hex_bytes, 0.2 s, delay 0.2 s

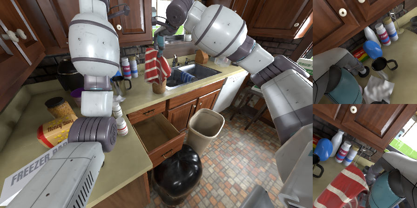R 16 158 673, -7 98 21, -30 -22 93, 0, tips 26 47 149, 29 77 152, 6 57 152. L -235 157 581, 0 100 0, 52 0 -86, 119, tips 21 13 152, 30 -130 154, 6 -130 154. Camera 1429, 0 62 78, 100 0 0

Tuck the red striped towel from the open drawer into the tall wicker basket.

800800800800800800FFF800800800800800800800800800800800800800800800000800800800800800800800800800
